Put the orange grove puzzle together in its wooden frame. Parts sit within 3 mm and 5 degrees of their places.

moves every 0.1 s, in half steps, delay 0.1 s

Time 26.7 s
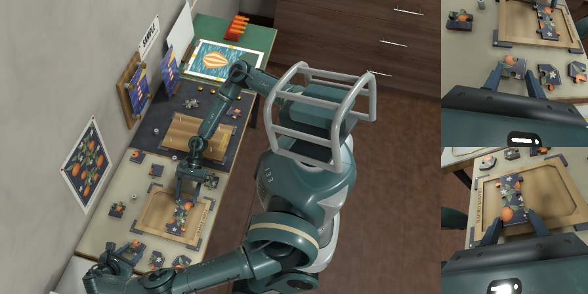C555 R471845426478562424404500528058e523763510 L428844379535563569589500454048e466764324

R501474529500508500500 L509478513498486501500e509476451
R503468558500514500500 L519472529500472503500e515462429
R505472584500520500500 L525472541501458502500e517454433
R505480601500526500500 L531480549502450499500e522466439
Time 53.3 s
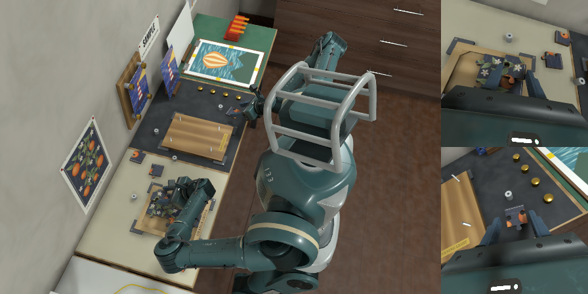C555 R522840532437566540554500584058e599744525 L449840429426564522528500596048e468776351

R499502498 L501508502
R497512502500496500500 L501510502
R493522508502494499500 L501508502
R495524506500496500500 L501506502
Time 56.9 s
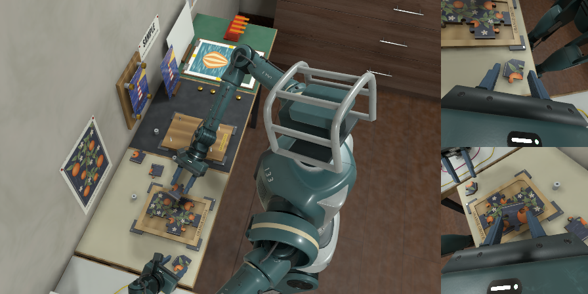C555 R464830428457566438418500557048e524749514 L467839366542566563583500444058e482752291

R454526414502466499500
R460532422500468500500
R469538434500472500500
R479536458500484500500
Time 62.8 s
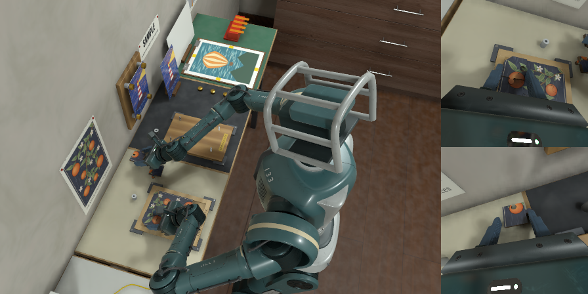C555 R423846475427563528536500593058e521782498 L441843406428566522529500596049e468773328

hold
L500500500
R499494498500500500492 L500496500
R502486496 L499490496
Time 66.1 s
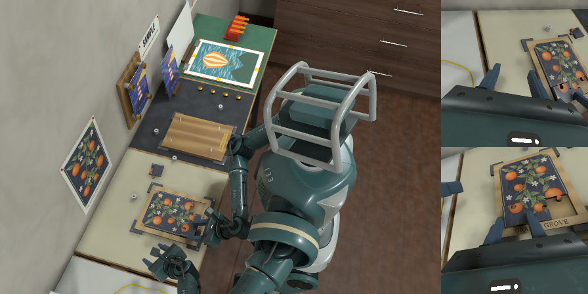C555 R478843395426563522528500596048e522803458 L446832371443564551567500575058e489753284

R500504500500500500510
hold
hold
hold
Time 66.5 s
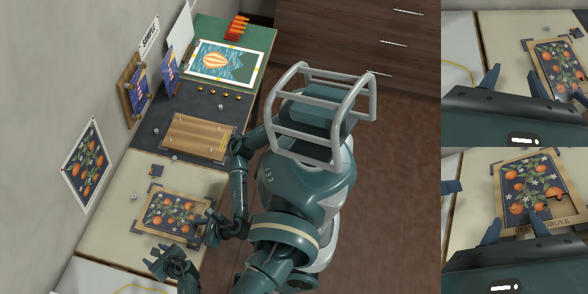C555 R478844395426563522528500596058e522803458 L446832371443564551567500575058e489753284

hold
R500496500
R498488504
R486474528500498500500
R472466553
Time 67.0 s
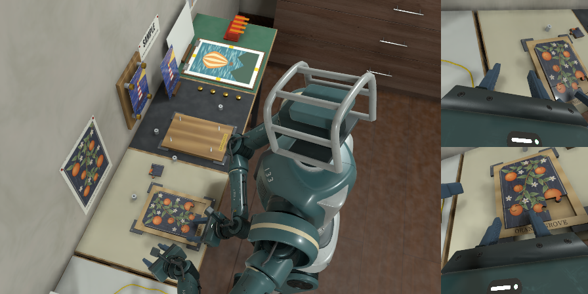C555 R477842396426563522528500596058e521803458 L446832371443564551567500575058e489753284

R459470580 L500500500
R451478596500498500500
R447486604
R447492606499498498500
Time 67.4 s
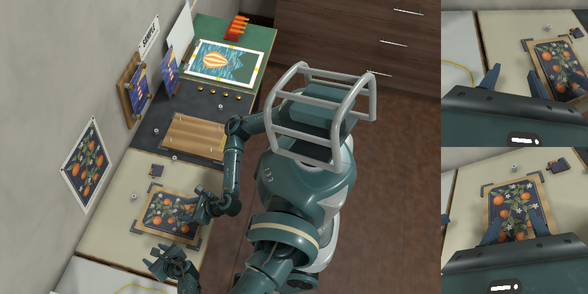C555 R469836411425563521527500596058e520797475 L446832371443564551567500575058e489753283

R447496604
R447498604500498500500e517456577
R447504604
R447508604502498499500
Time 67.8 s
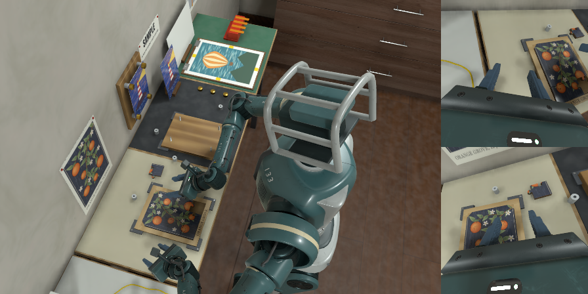C555 R456835438426564519525500597058e523788494 L446832371443564551567500575058e489753283

R453512594
R459516582
R473520555
R484518532
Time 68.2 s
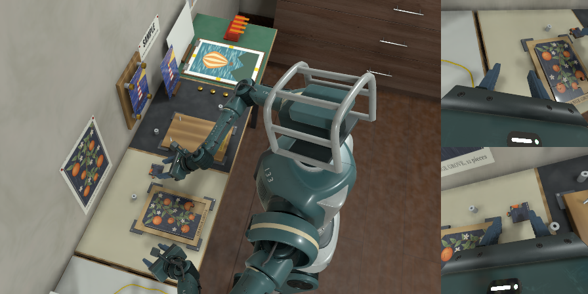C555 R446839457426564519525500597058e528781505 L446832371443564551567500575058e489753283

R493512515500498500500
hold
R502500499500500500500
hold
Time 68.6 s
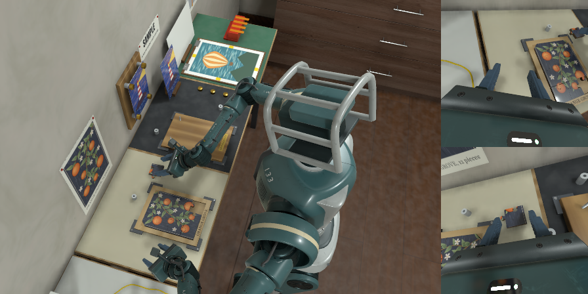C555 R444841460426564518524500597058e529781507 L446832371443564551567500575058e489753283

R499502498
R494514499500496500500
R491524502500494500500
R494524502500496500500
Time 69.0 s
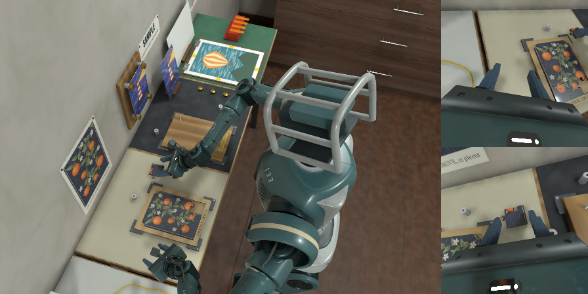C555 R444843460425564517522500598058e529781506 L446832371443564551567500575058e489753283

R498520501
R500514500
R500508500
hold
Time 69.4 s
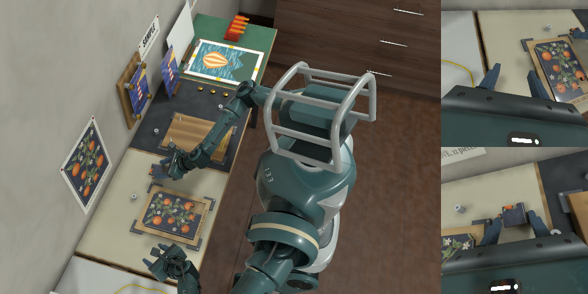C555 R443847460425564516521500598058e530783505 L446832371443564551567500575058e489753283

hold
R500500500500500500484
hold
hold
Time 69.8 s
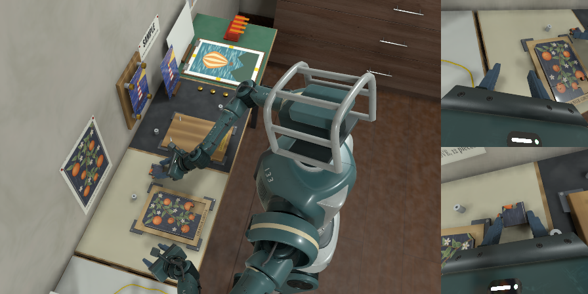C555 R443847460425564516521500598049e530783505 L446832371443564551567500575058e489753283

hold
R500498500
R500494500500500500492
R502486499
R512468489
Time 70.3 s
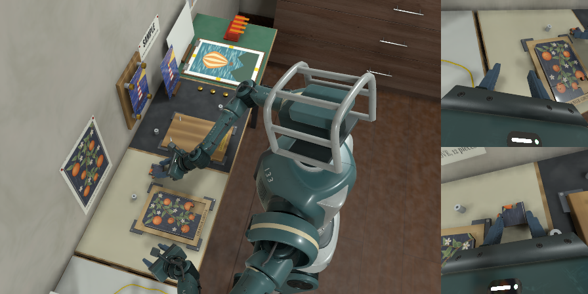C555 R443846460425564516521500598048e530783505 L446832371443564551567500575058e489753283

R525452474
R544452455500502500500
R562462439500504500500
R569476432500504500500
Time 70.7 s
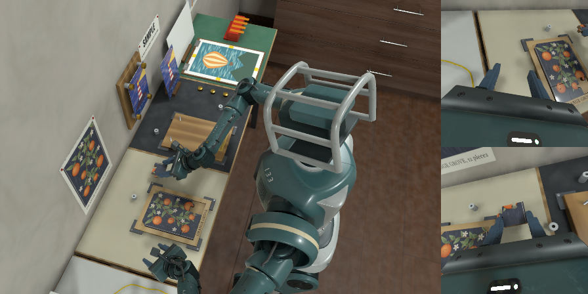C555 R447839456425564516521500598048e530781506 L446832371443564551567500575058e489753283

R569486429500504500500
R571492428500504500500e485530459
R571498428500504500500
R569508429500504500500
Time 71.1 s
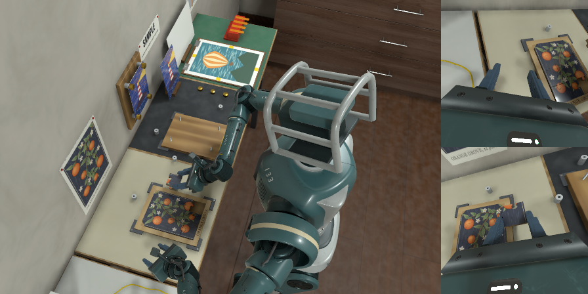C555 R463833441426564518524500597048e528787500 L446832371443564551567500575058e489753283

R569514432500504500500
R561520438500504500500
R552528446500504500500
R534530465
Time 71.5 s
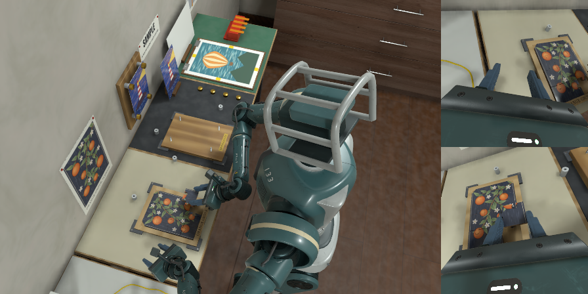C555 R480836424426564521527500596048e527797487 L446832371443564551567500575058e489753283

R515526484
R505516494
hold
hold
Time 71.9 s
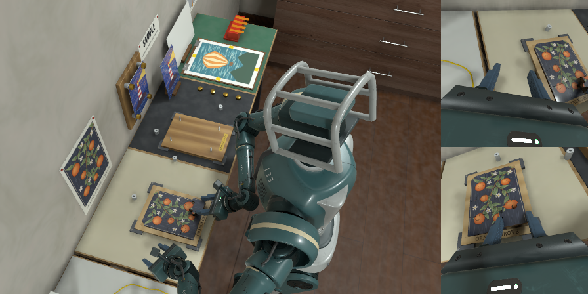C555 R485841419426564522528500596048e528801482 L446832371443564551567500575058e489753283

hold
R500504500
R500510500500502500500
R502510499
R500508500
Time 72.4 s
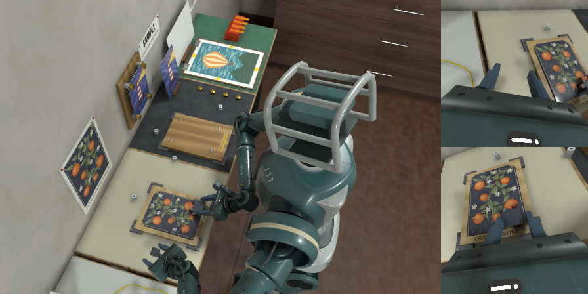C555 R485842418426564522528500596048e528801482 L446832371443564551567500575058e489753283

R500506500
R501506502
R500504500
R500502500500500500510
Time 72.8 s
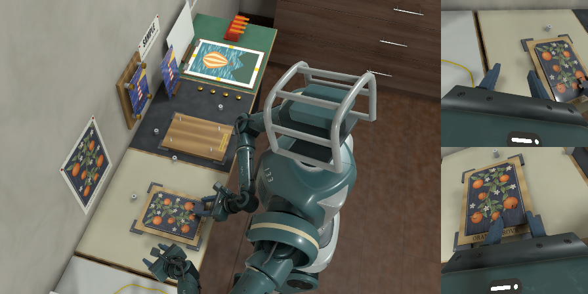C555 R485844418427564522529500596048e529802482 L446832371443564551567500575058e489753283

R500502500
hold
hold
hold
R500496500
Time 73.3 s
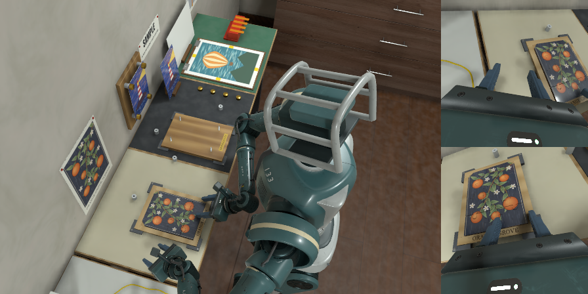C555 R485844418426564522529500596058e529802482 L446832371443564551567500575058e489753283

R500490500
R498484501
R500482500
R500488500
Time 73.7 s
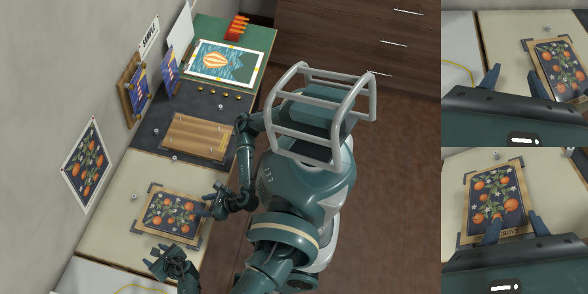C555 R485842419427564522529500596058e528801482 L446832371443564551567500575058e489753283

hold
hold
hold
R502484506
R505468516
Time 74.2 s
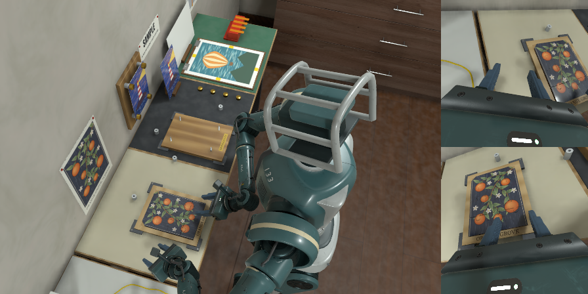C555 R485840418427564522529500596058e528801482 L446832371443564551567500575058e489753283

R513454545
R521446569
R525448578 L500500500
R522454573
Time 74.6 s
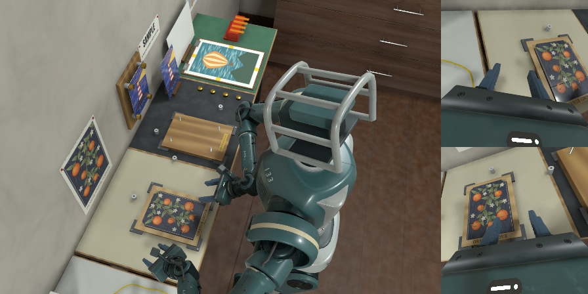C555 R488830430427564522529500596058e530796491 L446832371443564551567500575058e489753283

R515462551
R507470527
R503484510e494488509
Re494492502
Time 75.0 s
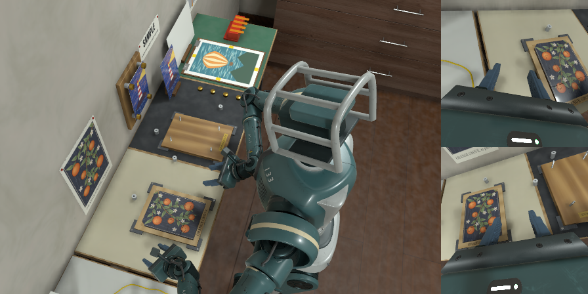C555 R491822440427564522529500596058e535790503 L446832371443564551567500575058e489753283

hold
hold
hold
hold
